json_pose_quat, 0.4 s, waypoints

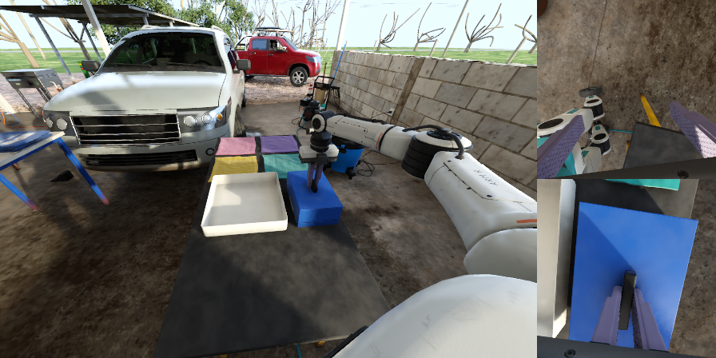R 559 -471 110, 0 0 -100, -39 -92 0, 16. L 320 320 338, 0 0 -100, 100 0 0, 128. Base. Head -29 37. Camera 146 -42 570, 70 -38 -61, -48 -88 0
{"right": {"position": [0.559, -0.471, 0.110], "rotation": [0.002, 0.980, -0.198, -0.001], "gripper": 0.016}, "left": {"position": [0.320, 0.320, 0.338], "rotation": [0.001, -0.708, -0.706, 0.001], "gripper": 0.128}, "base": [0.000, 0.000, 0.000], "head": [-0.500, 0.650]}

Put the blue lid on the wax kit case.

{"right": {"position": [0.558, -0.472, 0.103], "rotation": [-0.002, 0.980, -0.198, 0.001], "gripper": 0.000}, "left": {"rotation": [0.000, -0.709, -0.705, 0.001]}, "base": [-0.001, 0.000, 0.000], "head": [-0.499, 0.652]}
